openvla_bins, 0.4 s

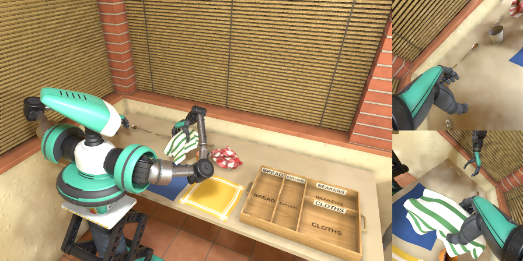R -85 46 1538, 0 84 54, -90 -24 37, 64, tips 17 5 124, 21 85 125, 4 84 125, -13 84 121, -28 82 109. L -476 -4 1728, 2 84 54, -57 45 -68, 69, tips 15 -5 124, 21 -89 125, 4 -89 125, -13 -90 122, -28 -92 108. Base. Camera 1915, -1 -84 -54

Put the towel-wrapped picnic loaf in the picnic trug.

128 128 128 128 128 128 130 128 128 128 128 128 128 128 128 128 128 128 128 128 128 128 128 128 128 128 128 128 185 128 128 128 128 128 128 128 128 128 128 128 128 128 128 128 126 116 128
